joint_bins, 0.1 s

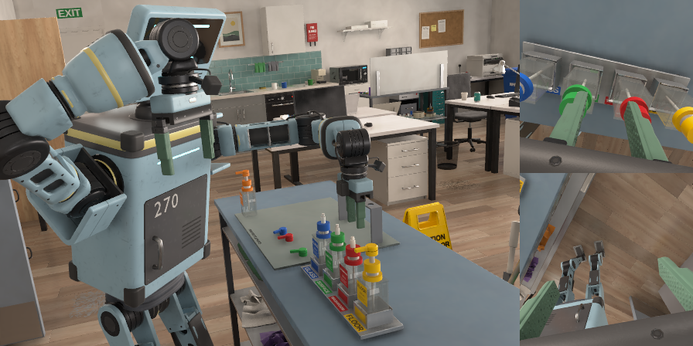R joints 146 50 -96 101 -55 112 -124, 361 -269 1335, 0 0 -100, 0 -100 0, 110. L joints 104 36 -91 89 -88 91 -83, 511 199 1061, 0 0 -100, 70 -72 0, 42. Torso joints 505. Base. Camera 886 -921 1515, -49 84 -25, 87 48 -9

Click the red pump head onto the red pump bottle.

127 128 128 128 128 128 128 255 128 142 123 141 128 123 126 97 128 128 128 128
